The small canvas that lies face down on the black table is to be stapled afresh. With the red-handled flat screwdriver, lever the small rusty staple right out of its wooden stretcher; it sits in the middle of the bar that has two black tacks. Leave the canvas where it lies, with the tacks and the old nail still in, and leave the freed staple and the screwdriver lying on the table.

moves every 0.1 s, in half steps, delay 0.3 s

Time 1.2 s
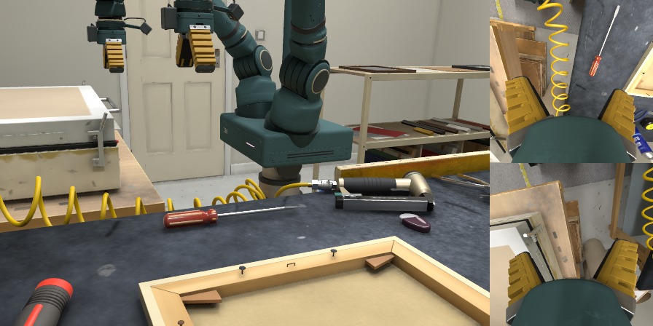C517 R418527537500600500538500408087e456464611 L477519458500600500538500408087e533451518

hold
L500502498500496500500
L500504496500490500500
L499508492500476500500
L498512488500462500495
L498518484500450502500
L498522480500440502497
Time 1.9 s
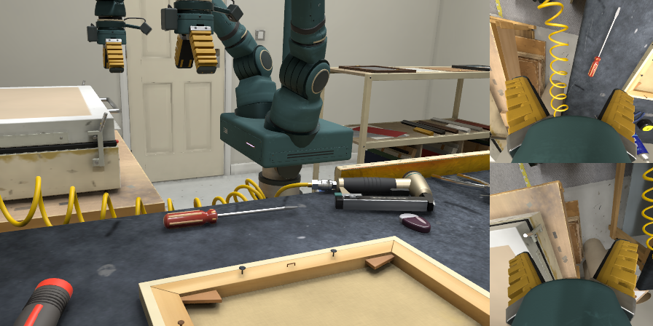C517 R418527537500600500538500408087e456464611 L477520458500600500543500410087e533452518

L499524478500436500500
L499524478498432500496
L497524479498434500500
L499522478498434500497
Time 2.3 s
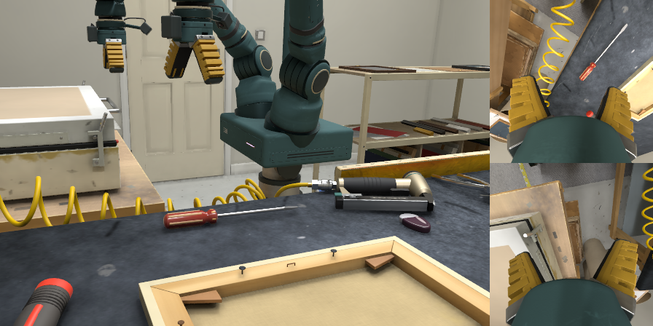C517 R418527537500600500538500408087e456464611 L477524454499600500573500431080e531453516

L499522478500434500500
L499524478500434502496
L499524478498432502500
L498522480498434500496
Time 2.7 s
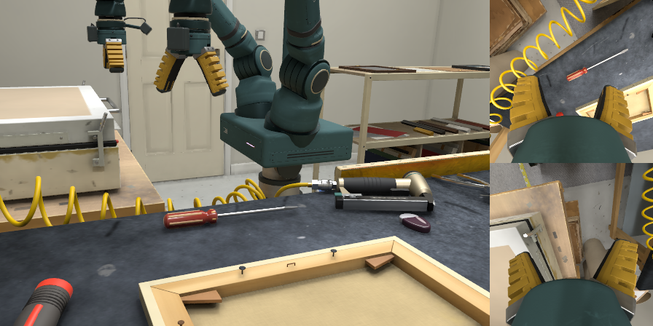C517 R418527537500600500538500408087e456464611 L476528449500600499596499472075e527455514

L499522478498434500500
L497524477498434500496
L497524477498434500500
L498524480500434500496
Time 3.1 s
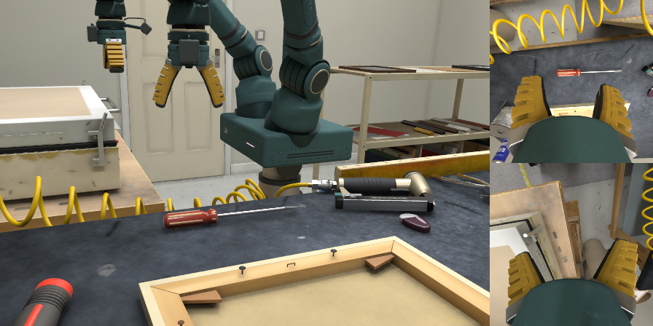C517 R418527537500600500538500408087e456464611 L476533445500600498598500519069e523458512

L499524478500432500500
L499524478500434500496
L499524478498434498500
L499522478498434498496
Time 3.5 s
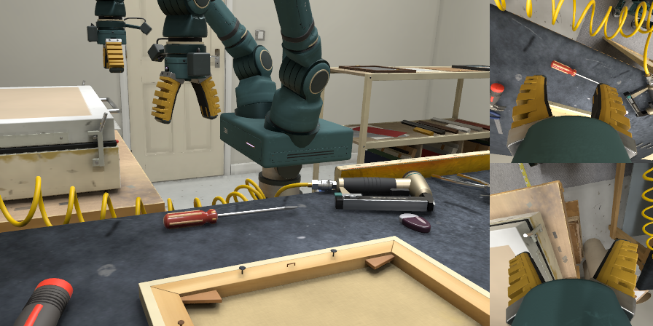C517 R418527537500600500538500408087e456464611 L475538441501600498579500562064e518461509

L499522478498432500500
L499524478500434500496
L499524478500434500500
L497524477500434498496
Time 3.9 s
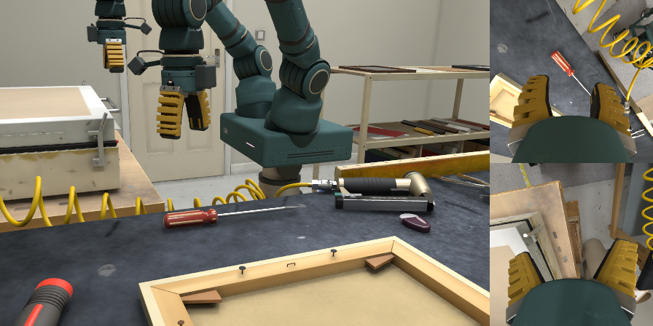C517 R418527537500600500538500408087e456464611 L475543436503600499542500591059e512466507

L497522479498436498500
L498520482498444500500
L500514486500456500500
L501510490500472500500
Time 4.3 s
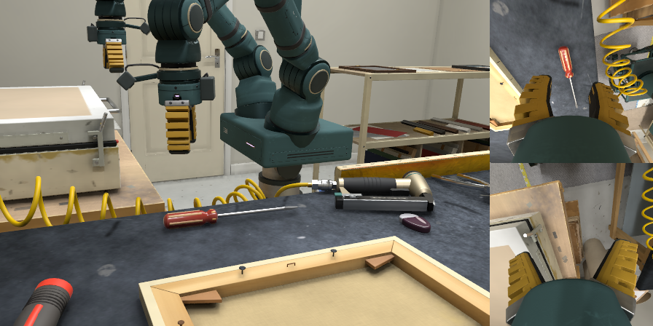C517 R418527537500600500538500408087e456464611 L475548431504600501496500600055e507471504

L499506496500486500500
hold
hold
L502500500
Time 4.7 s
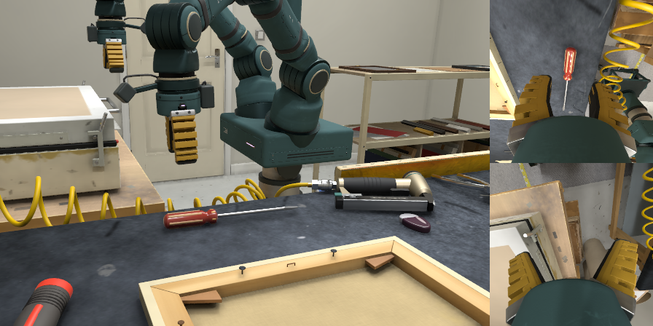C517 R418527537500600500538500408087e456464611 L475551429504600501469500595055e504476502

L502508500
L502520498
L502538498500500502500
L504556497500498504500
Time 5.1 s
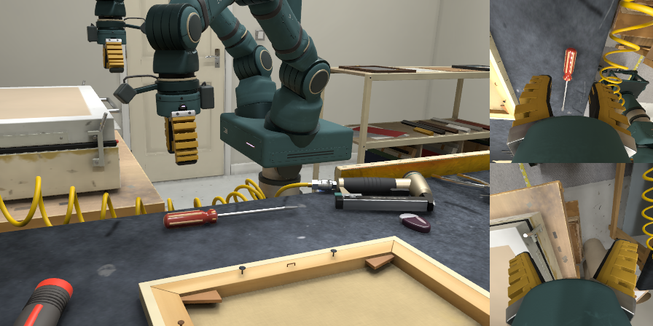C517 R418527537500600500538500408087e456464611 L475551429504600501468500595055e504476502

L508574497497498506500
L508584497497500506500
L504586499
L502578498
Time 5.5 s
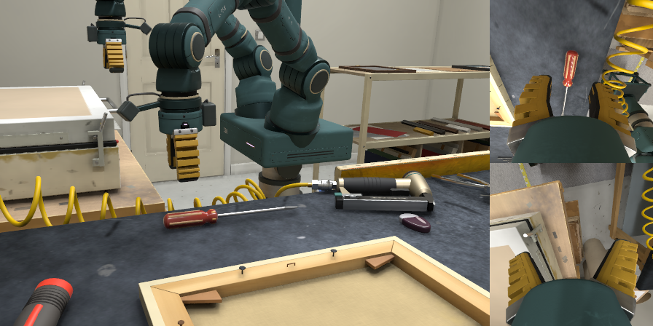C517 R418527537500600500538500408087e456464611 L475559428503600501467500595055e503478501

L500558500
L502536500
L500518502
L500510500
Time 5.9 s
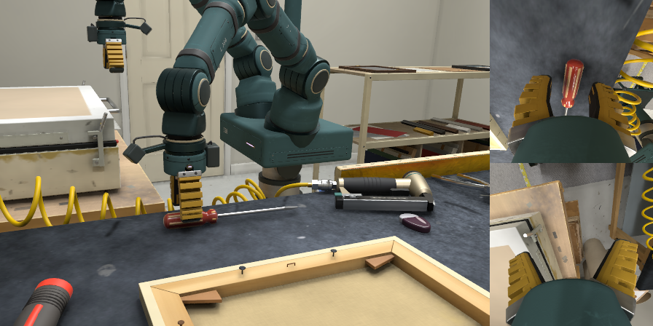C517 R418527537500600500538500408087e456464611 L476576428501600500468500595055e502485497

hold
hold
L500500500500500502463
hold
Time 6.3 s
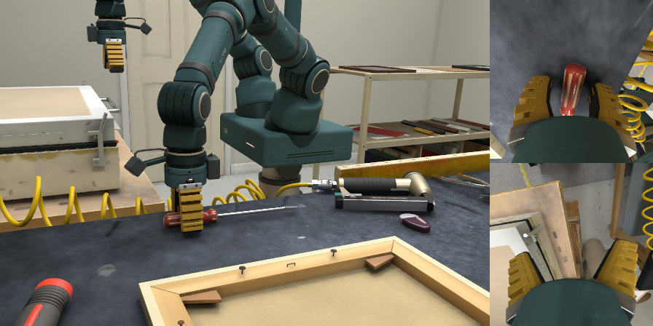C517 R418527537500600500538500408087e456464611 L476580428501600500468500595055e501487496

L500500500
hold
hold
hold
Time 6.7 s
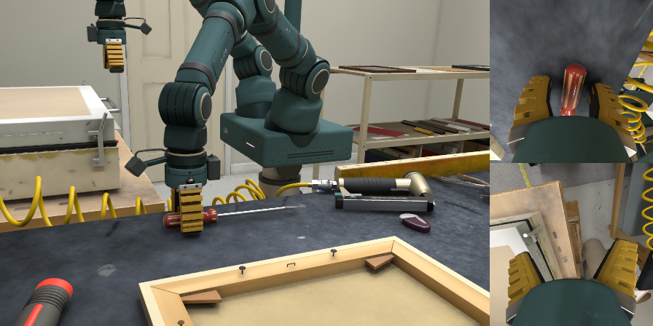C517 R418527537500600500538500408087e456464611 L476580428500600500468500595051e501487496

hold
hold
L500492500e508494499
L500480500500502500490
L502458500500506500500
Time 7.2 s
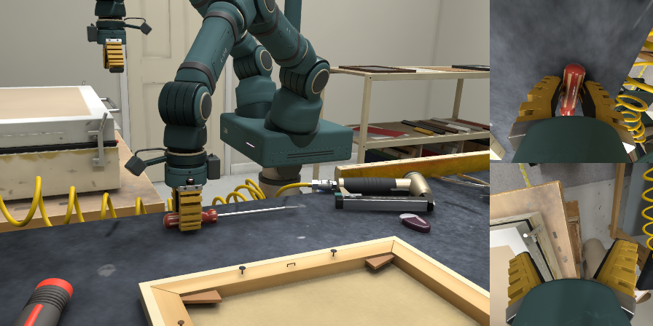C517 R418527537500600500538500408087e456464611 L476580428500600500468500595027e501487496

L502442502500512500500
L509440505500528500500
L521456511500548500500
L529476514500560502500
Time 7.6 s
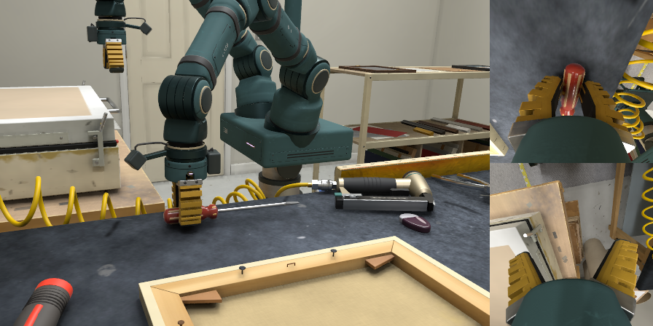C517 R418527537500600500538500408087e456464611 L476576428500600500469500595027e503485496

L529492514500564502500
L529498514502566502500
L529500514502564502504
L531500514502564502500
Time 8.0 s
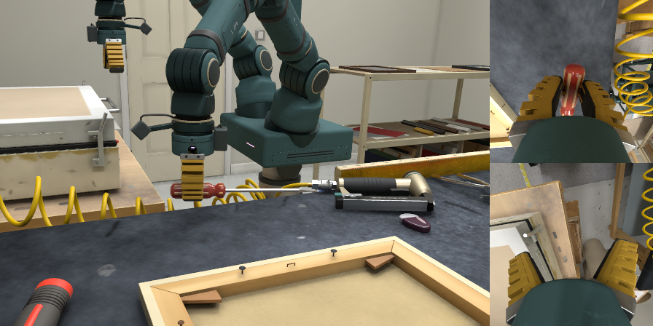C517 R418527537500600500538500408087e456464611 L480567430499600500498500600027e508477498

L531498514501566504500
L531498514502564502500
L529500514502562502500
L527502513504562502500
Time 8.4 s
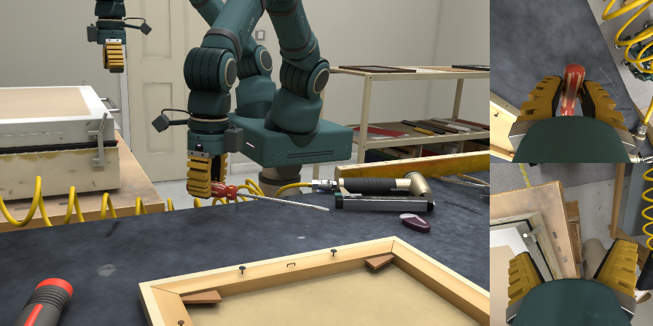C517 R418527537500600500538500408087e456464611 L486567432497600501543500590027e515474498

L525504513506556503492
L523508511506546503500
L517510508507534505500
L510508503506522503500
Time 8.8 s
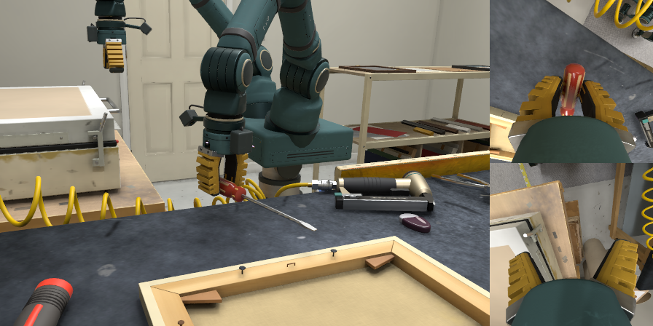C517 R418527537500600500538500408087e456464611 L492567435496600504578500563027e522471498

L504506502504512502500
L502502502502506500500
hold
hold
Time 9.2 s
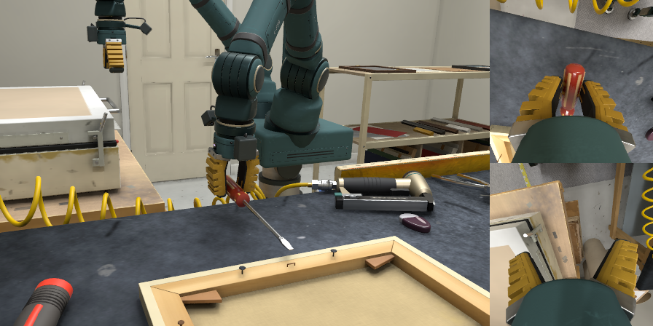C517 R418527537500600500538500408087e456464611 L495568437496599510592500540027e525472496

hold
L500502498500500502500
L500506496
L503510494498498504500
L503514492498498504500
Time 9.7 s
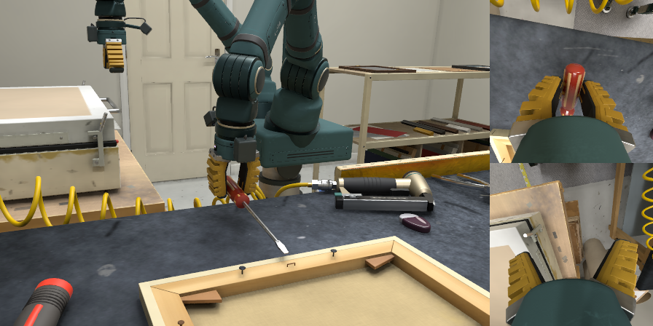C517 R418527537500600500538500408087e456464611 L496569437496599511593500538027e525472496

L505514493498498504500
L503510494
L500506496
hold
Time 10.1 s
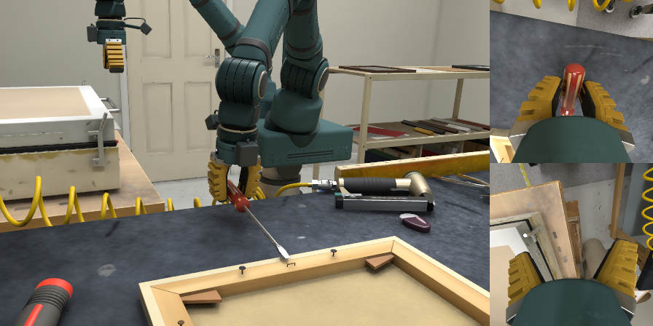C517 R418527537500600500538500408087e456464611 L496571436494599510592502538027e526473495

L500502500
hold
hold
hold
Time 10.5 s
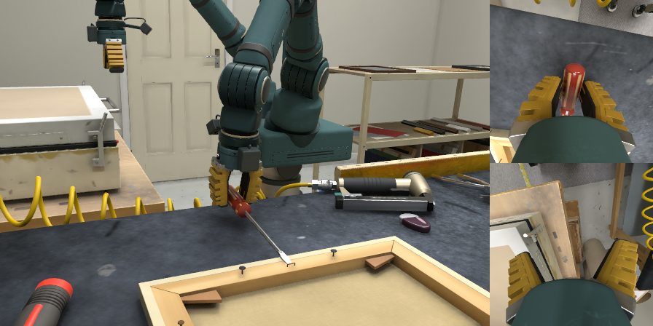C517 R418527537500600500538500408087e456464611 L496572435493599509592503539027e526474494

hold
L500500498
L501500494
L503500490
L503500488
L506500487
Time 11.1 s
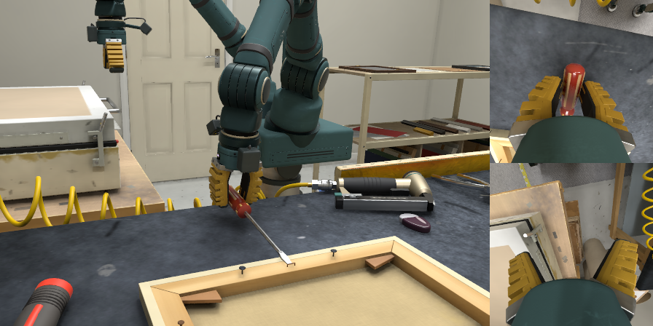C517 R418527537500600500538500408087e456464611 L496573435493599509592503539027e526474494

L506500487
L505502489498500500500
L503506492496500498500
L503510494494500497500
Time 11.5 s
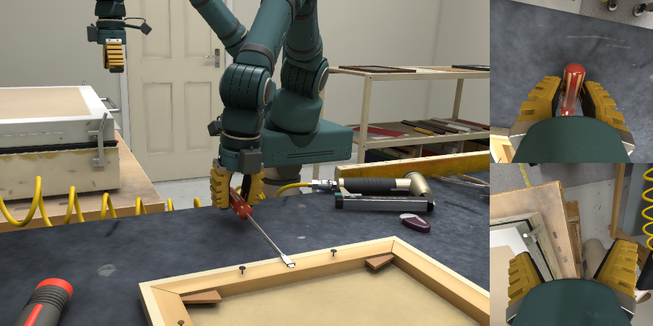C517 R418527537500600500538500408087e456464611 L497573432493599509592503539027e526476493

L502512498495500495500
L502514498493502495500
L502514498493502495500
L500514498493500495500
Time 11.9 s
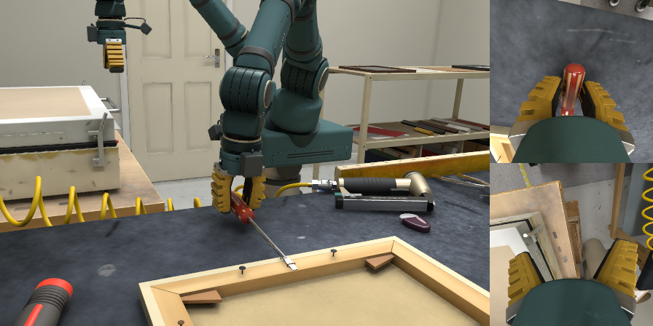C517 R418527537500600500538500408087e456464611 L498574431494600506592503539027e525477493

L500514496493500495500
L500516496491500495500
L502516496493500495500
L500512500495500495500
